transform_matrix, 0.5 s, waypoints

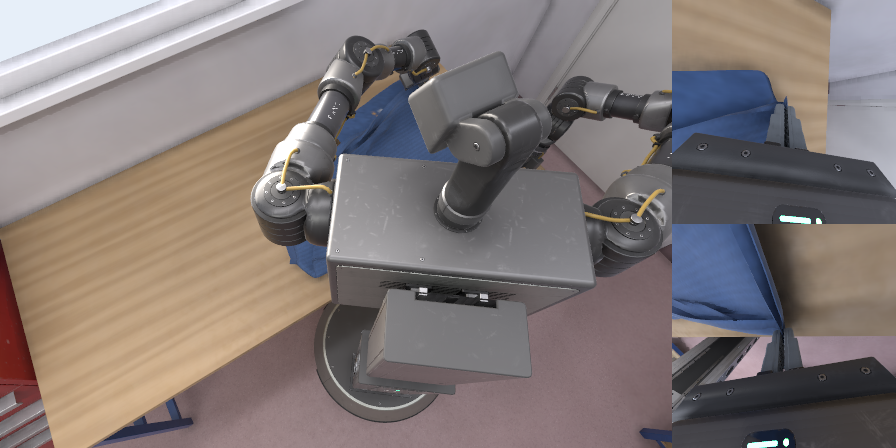R 423 -274 45, -27 24 -93, 55 -75 -36, 4. L 748 -6 84, 59 -8 -80, 40 -84 37, 3. Base. Camera -203 135 1021, 40 6 -91, 11 -99 -2
right matrix: 0.789 0.552 -0.270 0.423 0.610 -0.754 0.243 -0.274 -0.069 -0.356 -0.932 0.045; gripper: 0.004
left matrix: 0.704 0.397 0.589 0.748 0.538 -0.840 -0.077 -0.006 0.464 0.371 -0.805 0.084; gripper: 0.003
base: 0.000 0.000 0.000

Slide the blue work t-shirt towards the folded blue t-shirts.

right matrix: 0.791 0.553 -0.260 0.435 0.608 -0.759 0.234 -0.286 -0.068 -0.343 -0.937 0.024; gripper: 0.000
left matrix: 0.699 0.367 0.613 0.756 0.538 -0.835 -0.114 -0.016 0.471 0.409 -0.782 0.069; gripper: 0.000
